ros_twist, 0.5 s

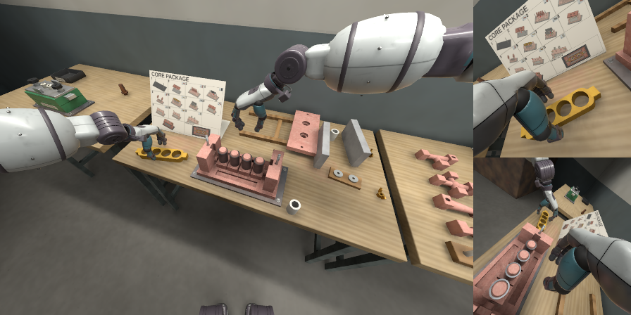R 686 -48 216, 0 -6 -100, 33 94 -5, 43, tips 21 26 153, 30 89 154, 6 90 154. L 707 370 62, -1 -1 -100, -99 13 0, 76, tips 21 -10 153, 30 -106 155, 6 -106 155. Base. Head 0 51. Camera 209 0 615, 63 0 -78, 0 -100 0

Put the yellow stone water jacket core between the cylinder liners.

right_twist: {linear: {x: 0.039, y: -0.271, z: -0.040}, angular: {x: -0.07, y: 0.03, z: -0.03}}
right_gripper: {position: 0.043}
right_thumb: {thumb_x: 0.000, thumb_y: 0.000, thumb_z: 0.000}
right_index: {index_x: 0.000, index_y: 0.000, index_z: 0.000}
right_middle: {middle_x: 0.000, middle_y: 0.000, middle_z: 0.000}
left_twist: {linear: {x: 0.000, y: 0.000, z: 0.000}, angular: {x: 0.00, y: 0.00, z: 0.00}}
left_gripper: {position: 0.076}
left_thumb: {thumb_x: 0.000, thumb_y: 0.000, thumb_z: 0.000}
left_index: {index_x: 0.000, index_y: 0.000, index_z: 0.000}
left_middle: {middle_x: 0.000, middle_y: 0.000, middle_z: 0.000}
cmd_vel: {linear: {x: 0.000, y: 0.000}, angular: {z: 0.000}}
head: {pan: 0.00, tilt: 0.00}
